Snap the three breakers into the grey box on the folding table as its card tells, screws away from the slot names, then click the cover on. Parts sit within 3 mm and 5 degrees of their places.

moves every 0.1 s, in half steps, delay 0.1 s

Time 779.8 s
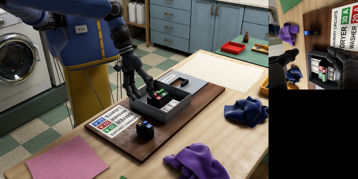C532 R500669498533586461443551565090t500443676i515555678m485555678e371558516

R478496469486504487500
R491498488
R498498499498500499500
hold
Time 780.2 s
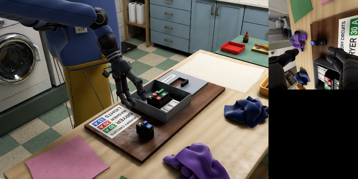C532 R494668489541577451451563560090t500443676i515555678m485555678e359563514

hold
R504500499503500503500
R507504494508500508500
R514510488516500514500
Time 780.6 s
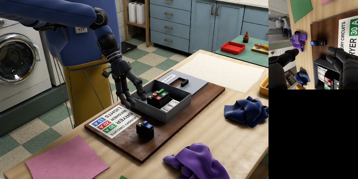C532 R494668489540578452451563560090t500443676i515555678m485555678e359563514

R518516483524500521500e547500498
R523520478532500527500e570500499
R525520475536500530500
R524522473537500532500
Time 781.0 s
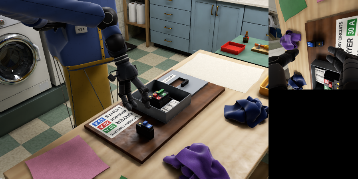C532 R497672486531588463444548568090t500443676i515555678m485555678e370562514

R524526473536500530500
R521530478531502525500
R516534483524502521500
R510540491514500515500
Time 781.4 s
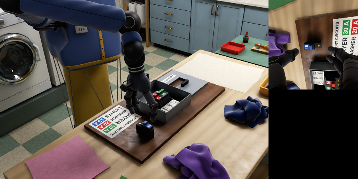C532 R502679480508599492437511577090t500443676i515555678m485555678e392566514

R505546497506500509500
R502546501
R502538501
R500528502
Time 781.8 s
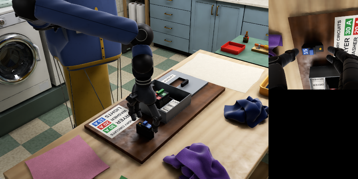C532 R503689478500600500437500578090t500443676i515555678m485555678e402573513

R500518502e510512498
R501506504500500500500
hold
R500496502
